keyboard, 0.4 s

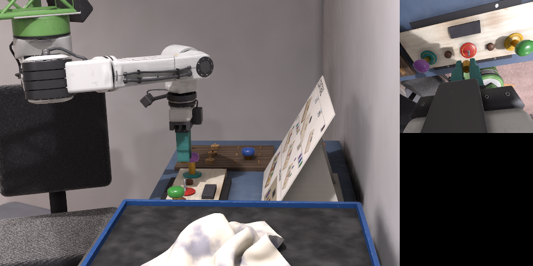R -52 459 1517, 1 100 0, -13 0 -99, 17. Base. Camera 572, -1 26 97, 100 3 0

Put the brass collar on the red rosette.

> a2 s4 x17
